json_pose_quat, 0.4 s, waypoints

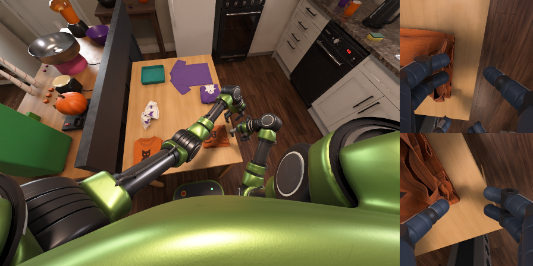R 386 -283 96, 7 7 -100, -38 -92 -9, 40, tips 0 -29 145, 12 28 147, -12 28 147. L 508 -281 97, -9 7 -99, 0 -100 -7, 39, tips 0 29 146, 12 -28 147, -12 -28 147. Base. Camera 95 -12 822, 43 -6 -90, -15 -99 0
{"right": {"position": [0.386, -0.283, 0.096], "rotation": [0.041, -0.979, 0.197, -0.027], "gripper": 0.040, "thumb": [0.000, -0.029, 0.145], "index": [0.012, 0.028, 0.147], "middle": [-0.012, 0.028, 0.147]}, "left": {"position": [0.508, -0.281, 0.097], "rotation": [0.034, -0.998, -0.003, 0.044], "gripper": 0.039, "thumb": [0.000, 0.029, 0.146], "index": [0.012, -0.028, 0.147], "middle": [-0.012, -0.028, 0.147]}, "base": [0.000, 0.000, 0.000]}

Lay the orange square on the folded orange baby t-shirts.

{"right": {"position": [0.386, -0.198, 0.098], "rotation": [0.015, -0.980, 0.196, -0.031]}, "left": {"position": [0.508, -0.197, 0.099], "rotation": [0.009, -0.999, 0.000, 0.045]}}
